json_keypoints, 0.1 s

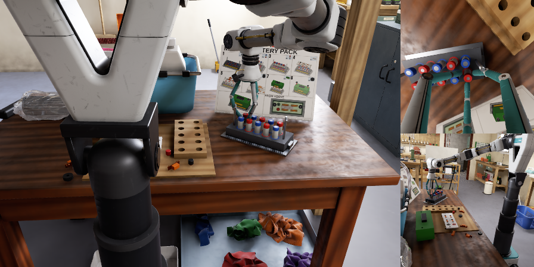R 663 -299 77, 1 0 -100, 95 32 1, 30, tips 0 -21 199, 19 11 200, -18 11 200. Base. Camera -447 -154 596, 88 2 -47, 3 -100 0
{"arm": {"points": [661.5, -298.1, 197.4, 639.4, -306.6, 77.1, 686.8, -290.8, 77.7], "thumb": [0.0, -21.4, 199.3], "index": [18.6, 10.8, 199.8], "middle": [-18.4, 10.8, 199.7]}, "base": [0.0, 0.0, 0.000]}

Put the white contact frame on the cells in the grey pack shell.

{"arm": {"points": [661.4, -298.8, 227.2, 639.1, -307.3, 106.9, 686.9, -291.4, 107.5], "thumb": [0.0, -21.0, 198.9], "index": [18.6, 10.6, 199.8], "middle": [-18.8, 10.9, 199.8]}}
